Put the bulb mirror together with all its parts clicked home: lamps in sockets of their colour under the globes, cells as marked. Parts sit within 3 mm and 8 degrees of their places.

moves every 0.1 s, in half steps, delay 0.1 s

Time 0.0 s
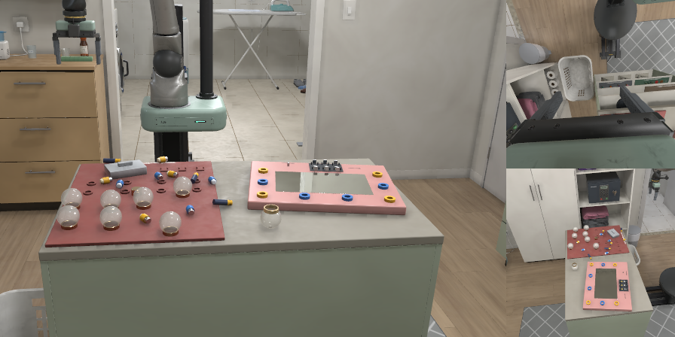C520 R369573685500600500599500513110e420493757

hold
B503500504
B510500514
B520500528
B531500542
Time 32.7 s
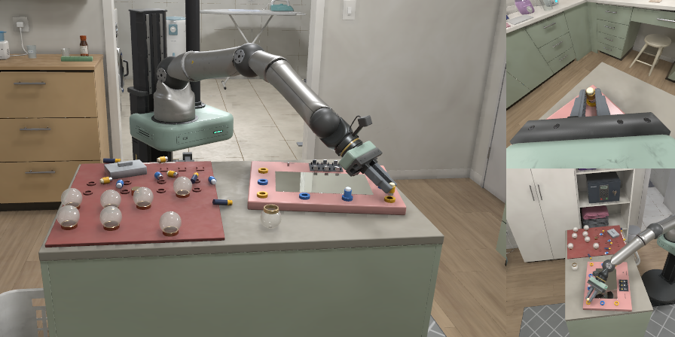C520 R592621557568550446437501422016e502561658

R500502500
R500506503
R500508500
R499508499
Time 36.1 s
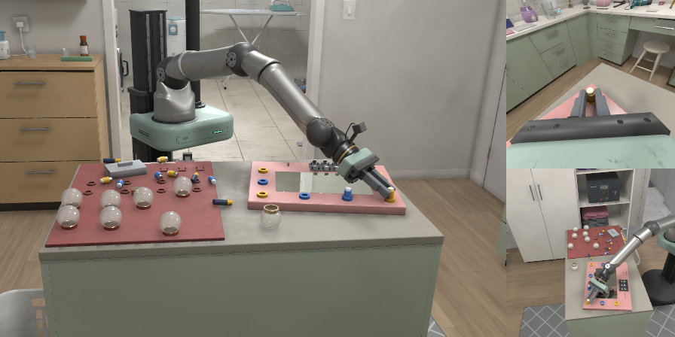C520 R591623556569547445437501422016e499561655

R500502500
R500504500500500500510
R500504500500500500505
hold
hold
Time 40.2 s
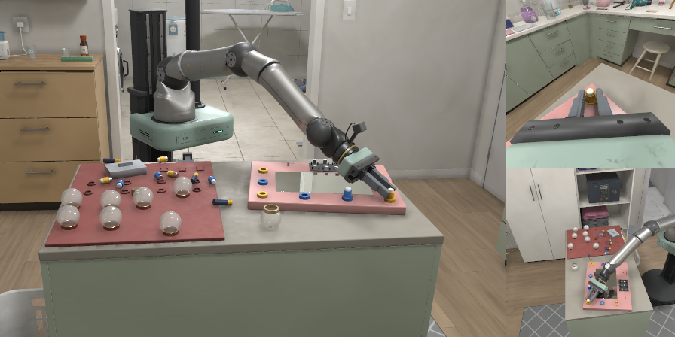C520 R591623556569547445437501422021e499561655

hold
R500496500
R500494500
hold
hold
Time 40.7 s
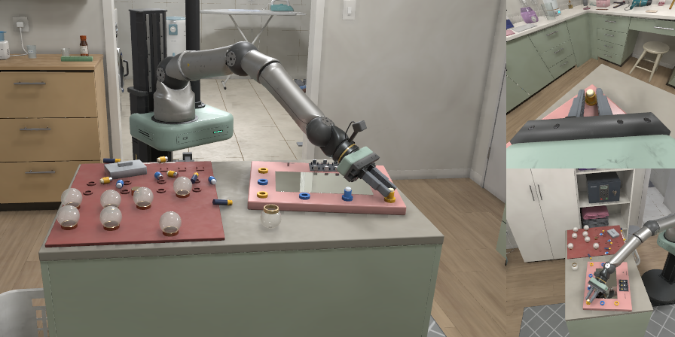C520 R591622556569547445437501422021e499561655

R500500500500500500479
hold
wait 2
R500502500
R500514500
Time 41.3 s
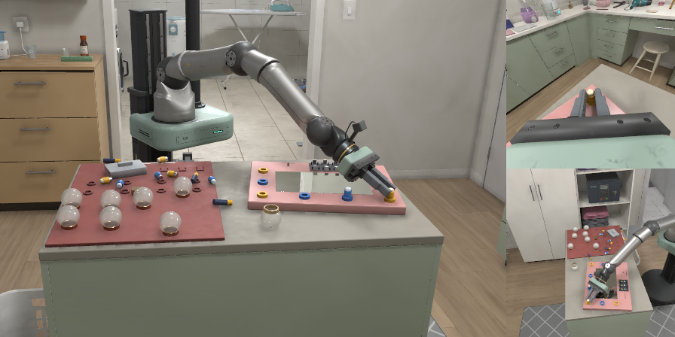C520 R591622556569547445437501422016e499561655

R500528500
R499542501
R499554501
R497556503
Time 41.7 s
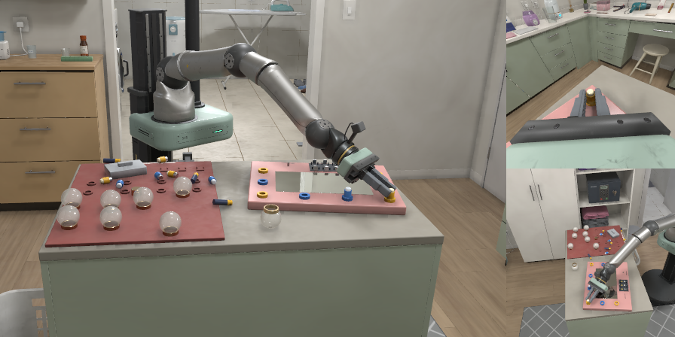C520 R591623556570544444437501422017e498563653

R497544503
R496522504
R496502504
R496498504
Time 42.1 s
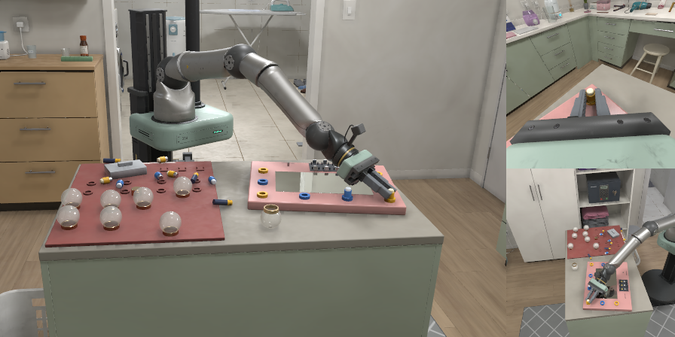C520 R591624556570546445437501422016e498562653

hold
hold
R497498503501500501510
R497498503501500501508
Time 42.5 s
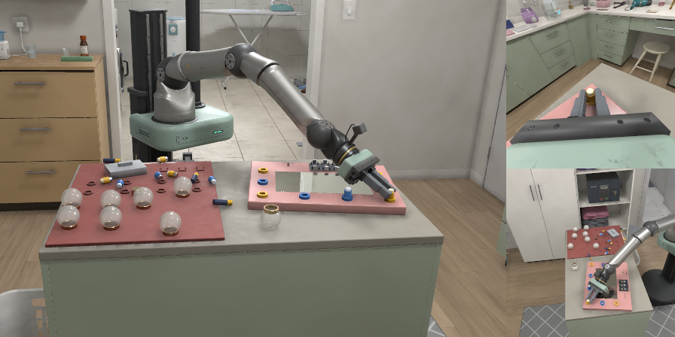C520 R591624556569546445437501422016e498562654

hold
R499498501
R499486501
R494472500
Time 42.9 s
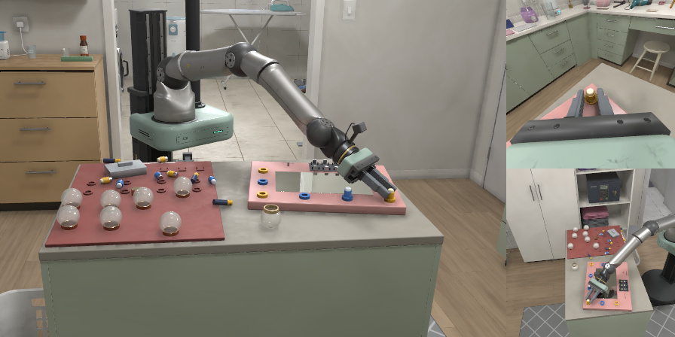C520 R591622556569547445437501422024e498560654

R477466495506502508500
R458464489513504515500
R436468490522506520500
R409474490528508526503
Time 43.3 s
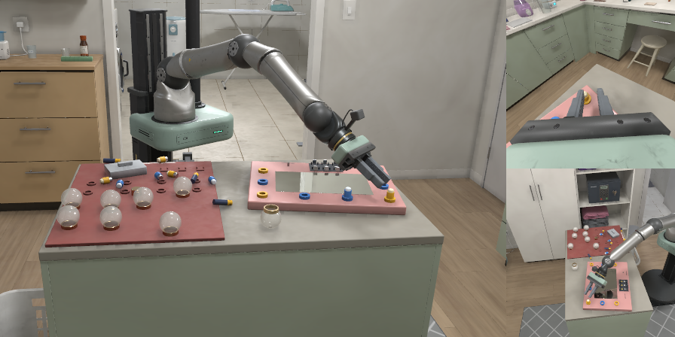C520 R582615555563558448435502424024e501554659

R395480493532512530500
R390484499535512530500
R391492506534510528500
R392494512535510527503
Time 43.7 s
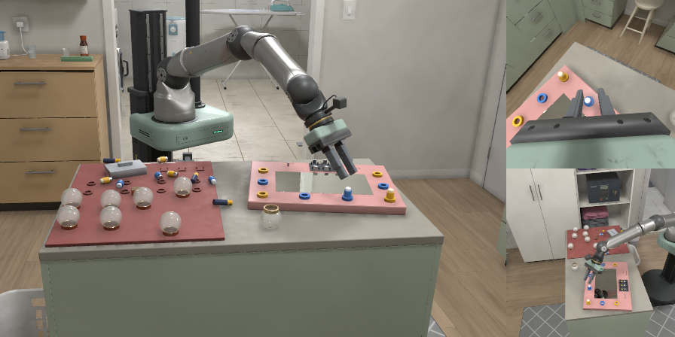C520 R558611554543581461429505430027e498549660

R395494520535510527500
R395496526535508524500e480498484
R395498531535508524500
R397502536536508523500
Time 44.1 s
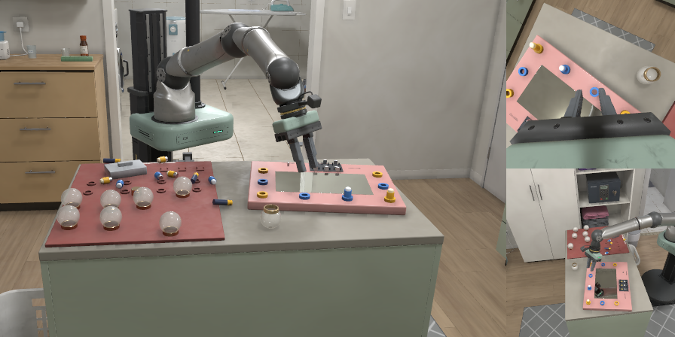C520 R534609559524595482422508438030e494548656

R400502538536508523500
R400502541535508521500
R401504545536508520500
R403504549539508520500
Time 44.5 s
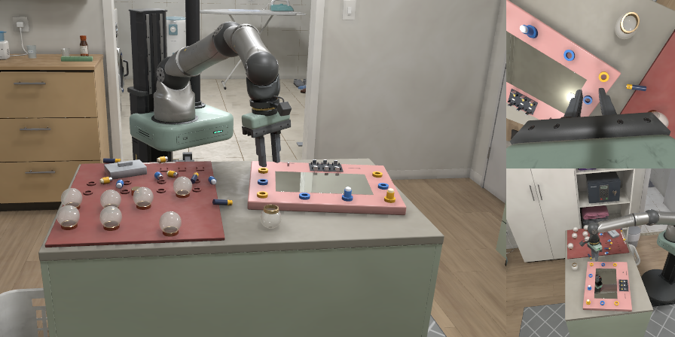C520 R512609568507599507417510446030e488547653

R404506551540508518500
R407508553540508518500
R413512553539508517500
R424516550536508514500
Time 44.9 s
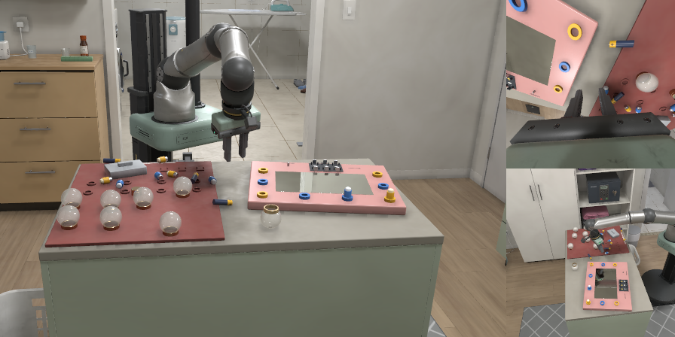C520 R491611580495594535411512455030e483548649

R442520539530506511500
R460526529521502506500
R477526517513500504500
R492522506
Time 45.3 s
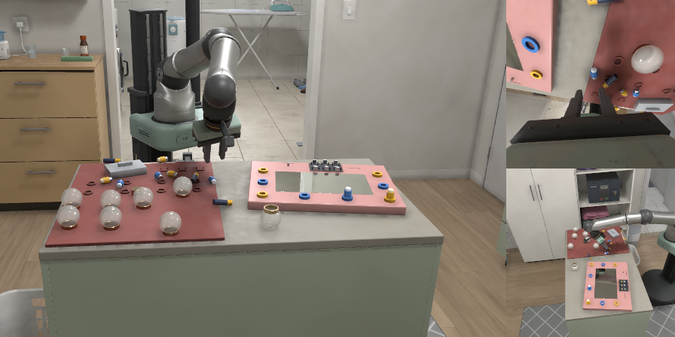C520 R481615586491586550409513460030e481551646

R500516500
hold
hold
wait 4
R501518501e508512500
